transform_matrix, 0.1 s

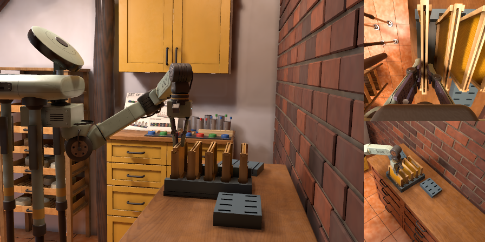R 654 -237 171, 0 1 -100, 99 -17 0, 13. Base. Camera 659 -1591 411, 0 99 -12, 100 0 2
matrix: 0.170 0.985 -0.003 0.654 0.985 -0.170 0.006 -0.237 0.005 -0.004 -1.000 0.171; gripper: 0.013
base: 0.000 0.000 0.000

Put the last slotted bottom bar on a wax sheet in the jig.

matrix: 0.170 0.985 -0.003 0.654 0.985 -0.170 0.005 -0.237 0.004 -0.003 -1.000 0.165; gripper: 0.000
